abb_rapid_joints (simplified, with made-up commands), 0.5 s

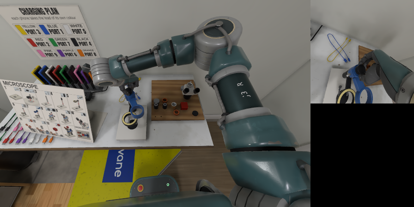R joints 100 7 -106 97 66 -93 121, 523 80 202, 0 0 -100, 87 -49 0, 24, tips 7 27 123, 24 65 125, 6 66 124, -10 40 61, -21 40 56. Torso joints 684. Base. Head -6 55. Camera 120 -14 638, 58 -6 -81, -10 -99 0
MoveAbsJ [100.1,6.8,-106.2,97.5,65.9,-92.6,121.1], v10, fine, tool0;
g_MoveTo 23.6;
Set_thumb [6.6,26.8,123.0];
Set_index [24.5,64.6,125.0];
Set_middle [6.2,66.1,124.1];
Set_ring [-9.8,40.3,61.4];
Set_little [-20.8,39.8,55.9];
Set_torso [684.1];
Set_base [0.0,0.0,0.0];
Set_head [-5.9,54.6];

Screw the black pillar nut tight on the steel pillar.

MoveAbsJ [98.0,1.1,-104.7,87.8,73.0,-102.9,134.4], v80, fine, tool0;
g_MoveTo 6.2;
Set_thumb [21.6,37.2,121.1];
Set_index [22.5,59.8,123.4];
Set_middle [5.8,62.7,123.3];
Set_ring [-9.7,41.3,57.1];
Set_little [-21.1,40.7,51.9];
Set_torso [685.9];
Set_base [-0.2,-0.1,-0.1];
